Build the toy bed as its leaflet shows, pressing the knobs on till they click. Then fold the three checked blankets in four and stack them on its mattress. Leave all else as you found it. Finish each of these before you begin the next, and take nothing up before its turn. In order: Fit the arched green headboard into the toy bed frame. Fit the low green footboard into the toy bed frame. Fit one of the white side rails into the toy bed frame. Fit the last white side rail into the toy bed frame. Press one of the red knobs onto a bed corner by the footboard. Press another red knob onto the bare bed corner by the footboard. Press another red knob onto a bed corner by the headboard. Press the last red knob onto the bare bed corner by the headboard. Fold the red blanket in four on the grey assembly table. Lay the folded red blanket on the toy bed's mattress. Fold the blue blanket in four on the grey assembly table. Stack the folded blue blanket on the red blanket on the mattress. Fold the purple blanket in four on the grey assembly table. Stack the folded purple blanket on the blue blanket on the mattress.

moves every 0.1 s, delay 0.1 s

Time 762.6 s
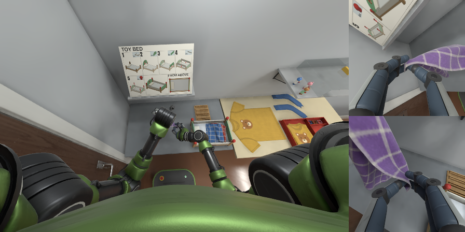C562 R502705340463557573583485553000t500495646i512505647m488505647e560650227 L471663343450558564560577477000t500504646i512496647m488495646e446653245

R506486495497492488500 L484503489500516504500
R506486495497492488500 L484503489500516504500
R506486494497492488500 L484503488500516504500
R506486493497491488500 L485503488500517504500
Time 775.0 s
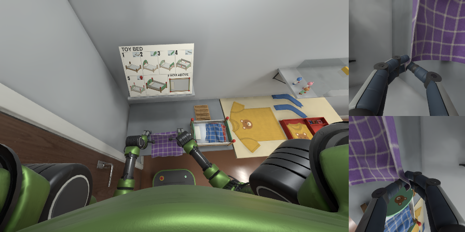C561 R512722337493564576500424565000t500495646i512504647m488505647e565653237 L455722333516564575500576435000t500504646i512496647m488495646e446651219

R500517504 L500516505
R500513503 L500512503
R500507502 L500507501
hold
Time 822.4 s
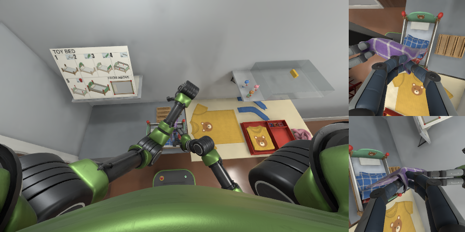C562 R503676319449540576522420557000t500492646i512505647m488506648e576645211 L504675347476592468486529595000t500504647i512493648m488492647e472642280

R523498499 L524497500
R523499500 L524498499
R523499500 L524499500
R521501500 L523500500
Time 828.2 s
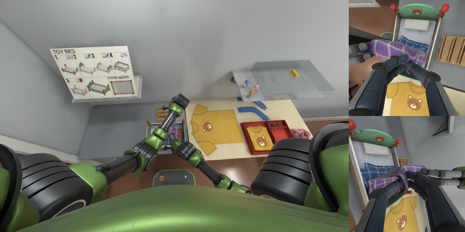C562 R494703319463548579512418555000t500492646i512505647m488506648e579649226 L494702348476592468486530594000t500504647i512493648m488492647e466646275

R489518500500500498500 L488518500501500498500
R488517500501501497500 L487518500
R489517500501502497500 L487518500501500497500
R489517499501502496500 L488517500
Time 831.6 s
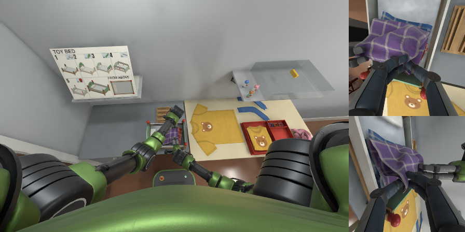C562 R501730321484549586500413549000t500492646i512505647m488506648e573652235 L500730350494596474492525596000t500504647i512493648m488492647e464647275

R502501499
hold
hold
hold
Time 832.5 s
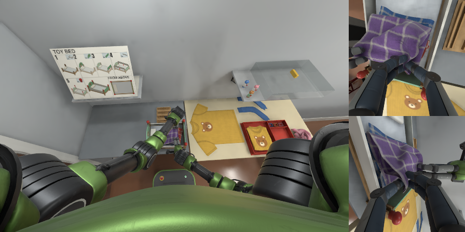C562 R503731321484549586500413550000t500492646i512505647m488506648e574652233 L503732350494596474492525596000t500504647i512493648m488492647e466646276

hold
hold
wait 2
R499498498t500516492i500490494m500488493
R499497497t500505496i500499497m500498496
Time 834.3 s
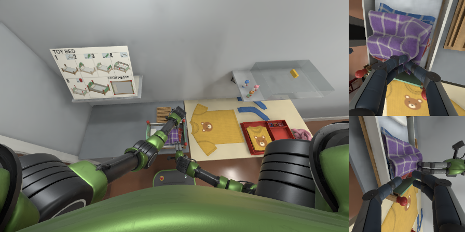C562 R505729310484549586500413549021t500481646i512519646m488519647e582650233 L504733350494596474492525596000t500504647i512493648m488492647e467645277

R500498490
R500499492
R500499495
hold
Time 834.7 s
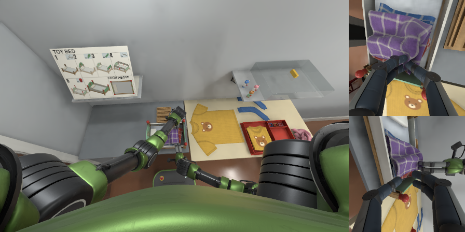C562 R505728307484549586500413549021t500481646i512519646m488519647e584649234 L504733350494596474492525596000t500504647i512493648m488492647e467645277

R499499498
hold
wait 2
L500502501
L499503503
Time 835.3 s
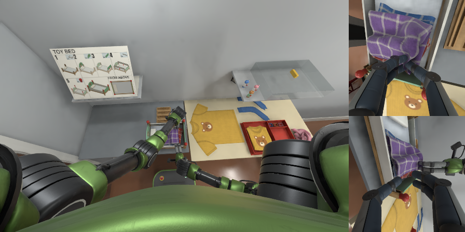C562 R505728307484549586500413549021t500481646i512519646m488519647e585649234 L504733350494596474492525596000t500504647i512493648m488492647e467645277

L499503503
hold
hold
hold
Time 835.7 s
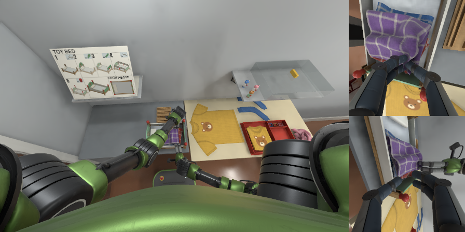C562 R505728307484549586500413550021t500481646i512519646m488519647e585649234 L504734351494596474492525596000t500504647i512493648m488492647e467644279

hold
Lt500484491i500513494m500512494
Lt500499496i500501497m500501497
Lt500516499i500487499m500487499
Lt500522499i500482499m500483500
L500499499t500522500i500481500m500482501
Lt500512500i500489500m500490500
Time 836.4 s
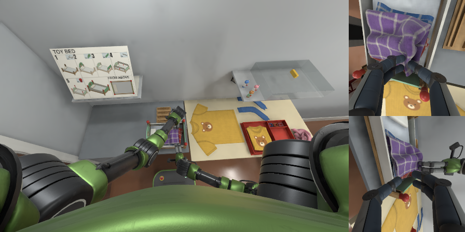C562 R505728307484549586500413550021t500481646i512519646m488519647e585649234 L504734351494596474492525596014t500515645i512485646m488484646e467644279

Lt500504500i500496500m500496500
hold
Lt500499500
L499498499
L499495499
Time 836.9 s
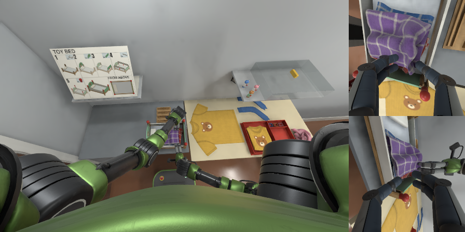C562 R505728307484549586500413549021t500481646i512519646m488519647e585649234 L504734351494596474492525596035t500527645i512475646m488474647e467644279

L499492499
L499488499
L499485499
L499481499
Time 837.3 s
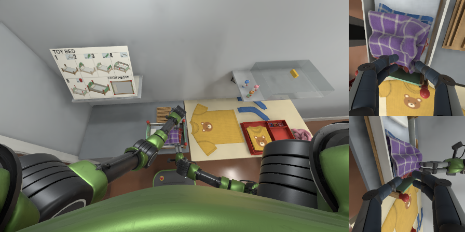C562 R505728307484549586500413549021t500481646i512519646m488519647e585649234 L504732351494596474492525596035t500526645i512475646m488474647e467645278

L499476499
L499472499
L499470499
L500469499
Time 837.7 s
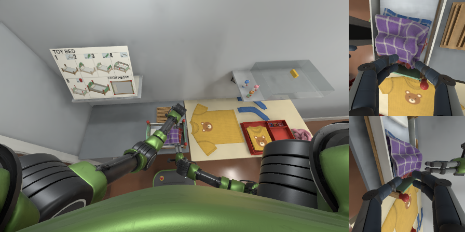C562 R505728307483549586500413549021t500481646i512519646m488519647e585649234 L504725351494596474492525596035t500526645i512475646m488474647e466646276

L500471499
L500477499
L499485499
hold
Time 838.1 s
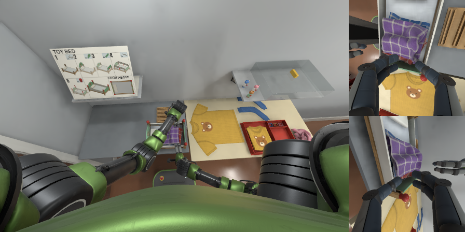C562 R505728307483549586500413549021t500481646i512519646m488519647e585649234 L504716351494596474492525596035t500526645i512475646m488474647e465647274

hold
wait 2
L498502500503500500500
L497505501506500500500
L494510503511501500500
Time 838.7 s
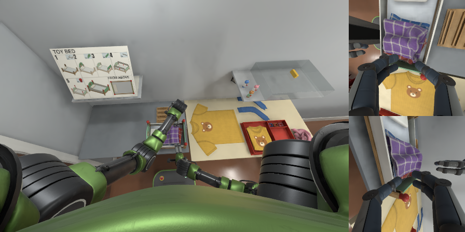C562 R505728307484549586500413550021t500481646i512519646m488519647e585649234 L504715351494597475492525597035t500526645i512475646m488474647e465647274

L492513506516501499500
L490516508520501499500
L489519509523501499500
L489521509523502499500
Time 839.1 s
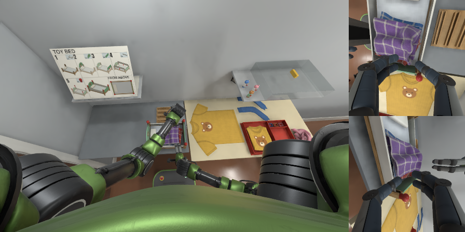C562 R505728307483549586500413550021t500481646i512519646m488519647e585649234 L502719353494599488493511599035t500526645i512475646m488474647e462649269

L490522508521502499500
L492524507515502499500
L495526505509501500500
L497527505
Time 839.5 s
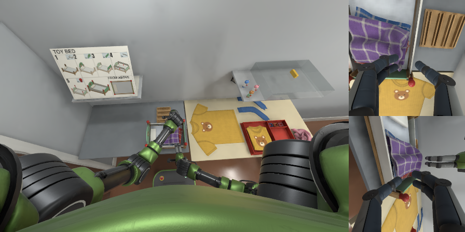C562 R505728307484549586500413549021t500481646i512519646m488519647e585649234 L499726357495599510495489599035t500526645i512475646m488474647e458652262

L498527505502500500500
L499525505
L499521504
L499517503
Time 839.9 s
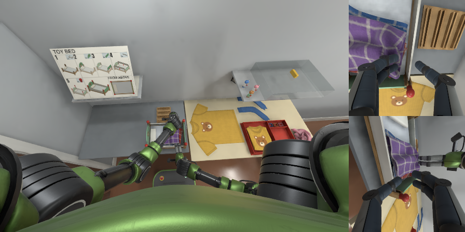C562 R505728307484549586500413550021t500481646i512519646m488519647e585649234 L498734359495599514495486599035t500526645i512475646m488474647e459651265

L499512502
L499507501
hold
hold
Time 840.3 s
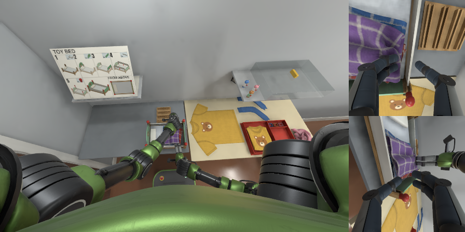C562 R505728307484549586500413549021t500481646i512519646m488519647e585649234 L498739360495599514495486599035t500526645i512475646m488474647e461650267

hold
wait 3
R500497498 L500495499
R500495497 L500490499
R501491495 L499482499
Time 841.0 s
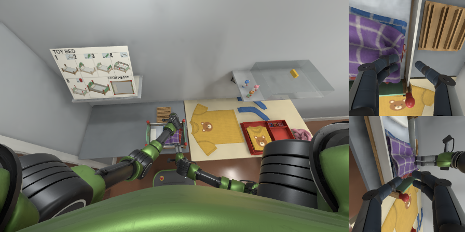C562 R505728307484549586500413550021t500481646i512519646m488519647e585649234 L498739360495599514495486599035t500526645i512475646m488474647e461650268

R501487493 L499475499
R502484491 L498468498499500500500
R502482490 L498464498497500500500
R502481490 L497462497496500500500
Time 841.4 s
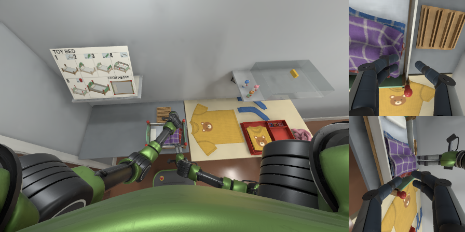C562 R506724305484549586500413550021t500481646i512519646m488519647e587648234 L498731360495599514495486599035t500526645i512475646m488474647e459651265

R501481490 L497462497496500500500
R501482491 L497465497496500500500
R501484491 L498469497
R501487493 L498475497497500500500
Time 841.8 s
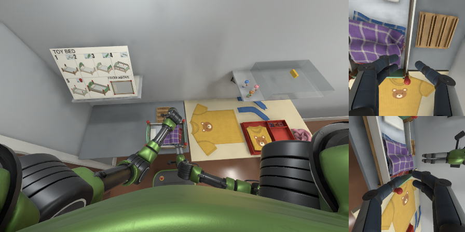C562 R507719302483549586500413550021t500481646i512519646m488519647e591647234 L497720359495599510495490599035t500526645i512475646m488474647e458652263

R501490495 L498481497
L498488498
R500497498
hold
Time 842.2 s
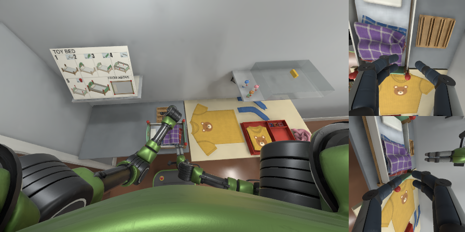C562 R507716301483549586500413550021t500481646i512519646m488519647e593646235 L496715359495600508495492600035t500526645i512475646m488474647e457652262

hold
L500499499
hold
Rt500495500i500504500m500504500 L499498499t500505500i500495500m500496500
R502498498t500487500i500513500m500512500 L496494497500498499500t500513500i500487500m500487500
R505496497t500479500i500520500m500520500 L491489495500497499500t500521500i500479500m500479500
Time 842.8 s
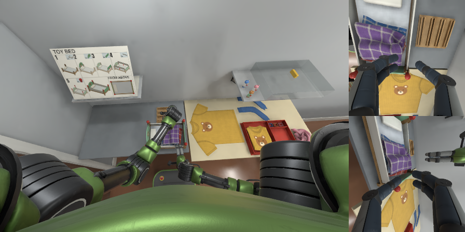C562 R507716301483549586500413550025t500478646i512520646m488521647e593646235 L496714359495600507495492600038t500528645i512473646m488473647e457652262

R511494495t500475500i500526500m500526500 L483481491500494500500t500526500i500474500m500474500
R515492494499501499500t500473500i500528500m500528500 L477474489500493500500t500528500i500472500m500472500
R519490493t500472500i500529500m500529500 L470468485499491500500t500527500i500474500m500472500
R521488493498502499500t500472499i500526500m500528499 L465466482499489500500t500519500i500479499m500479499
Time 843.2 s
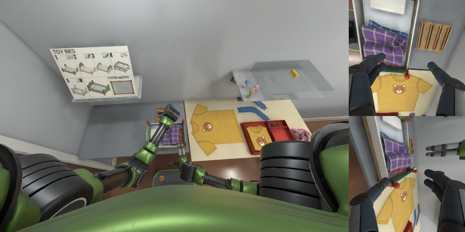C562 R510714300484549585500413550082t500450646i512549647m488549647e596645234 L492709356495600507489492599098t500558646i512443647m488443647e455653260

R522487493t500482500m500518500 L460469479499487500500t500513499i500487499m500487499
R523487493t500489499i500512499m500511499 L455476477499486499500
R523487492499501500500 L452483475498485499500i500498500
R524487492499501500500 L450488474498485499500
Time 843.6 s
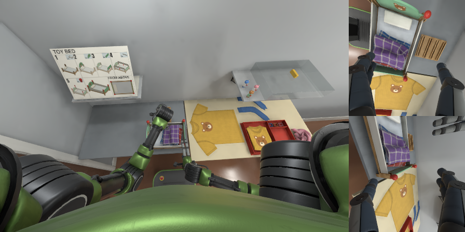C562 R517710298485551585500414551126t500426646i512572647m488573647e601641231 L480700351495600506476493597126t500575645i512426646m488426646e451654253

R524487492498502499500t500499500m500501500 L449490473497485499500
R524487492 L449492473498485498500
R523487492498502499500 L449493473498484498500
R524487492 L449493473498484498500
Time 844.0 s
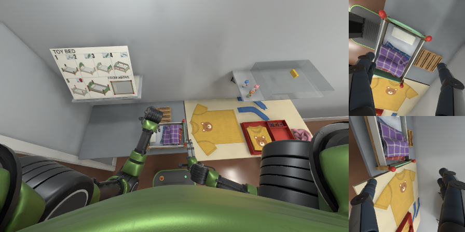C562 R525706296487553584500415553126t500425645i512574646m488574647e607637227 L464697343496600502461496592126t500576645i512426646m488426646e446655245

R524487492 L450493473498484498500
R524487492499501500500 L449493472498485498500
R524488492498502500500 L449493472498485498500
R524488492 L449493472498485499500
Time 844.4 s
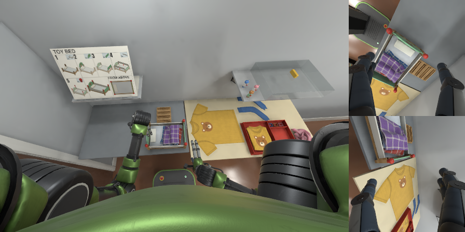C562 R532703294488554583500416554126t500425646i512574646m488574647e611631221 L449695335499600500446499584126t500576645i512426646m488426646e444655237

R524487493498502499500 L449493473498485498500
R524487493 L449493473498485498500
R524487493499501499500 L449493473499484498500
R523488493499501499500 L450494473499485498500
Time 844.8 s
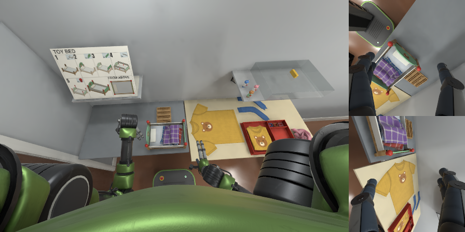C562 R540699292490556582501417556126t500425646i512574646m488574647e612626210 L433693327502600498433503575126t500576645i512426646m488426646e445654231

R521489493 L454494476499486499500
R518490494499501500500 L460495479499488499500
R514492495499501500500 L468496483499490499500
R511494496 L475497487499493499500
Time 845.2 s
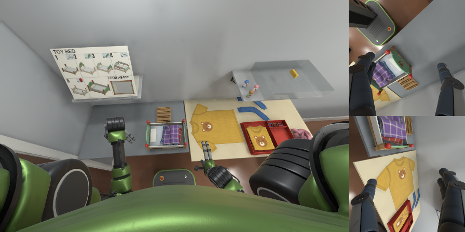C562 R546696290491557582501418557126t500425646i512574646m488574647e600620191 L420691320504600498423505564126t500576645i512426646m488426646e448654228

R506495498 L484498492
hold
hold
hold
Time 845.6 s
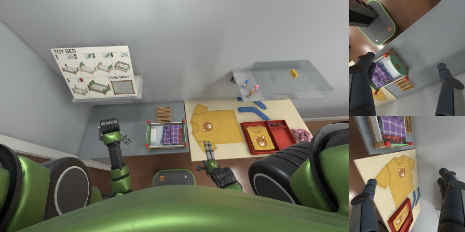C561 R550694291492557582501418558126t500425646i512574646m488574647e583618180 L416690319505600497420506560126t500576645i512426646m488426646e451653230

hold
hold
L500500500500499500500
hold
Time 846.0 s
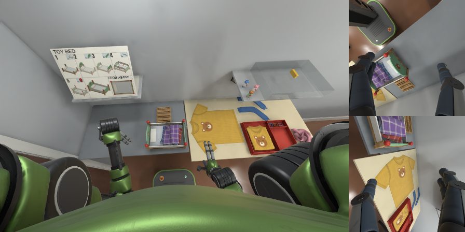C562 R549694289491557582501418558126t500425646i512574646m488574647e580618178 L415690317505600497420506560126t500576645i512426646m488426646e449654228

R500501500
L500500500500500500500
R501501501
hold
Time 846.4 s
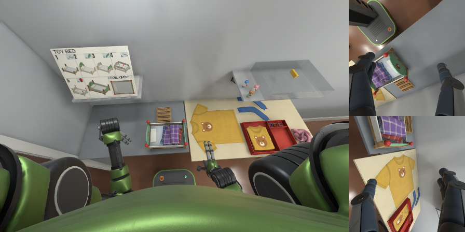C562 R549695289491557582501418558126t500425646i512574646m488574647e580618177 L415690317505600497420506560126t500576645i512426646m488426646e450654228

hold
hold
hold
hold
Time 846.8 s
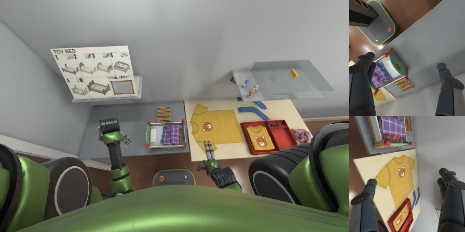C562 R549695289492557582501418558126t500425646i512574646m488574647e577618177 L415690317505600497420506560126t500576645i512426646m488426646e450654228

hold
hold
hold
hold
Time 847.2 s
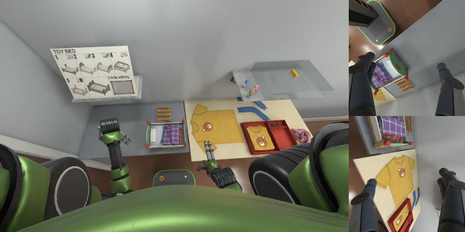C562 R549695289492557582501418558126t500425646i512574646m488574647e577618177 L415690317505600497420506560126t500576645i512426646m488426646e450654228

hold
hold
hold
hold
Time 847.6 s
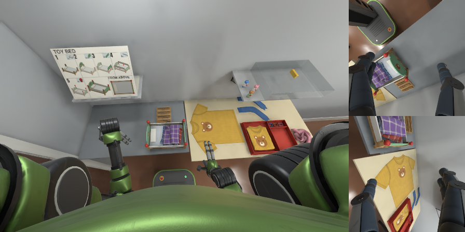C562 R549695289492557582501418558126t500425646i512574646m488574647e577618177 L415690317505600497420506560126t500576645i512426646m488426646e450654228

done
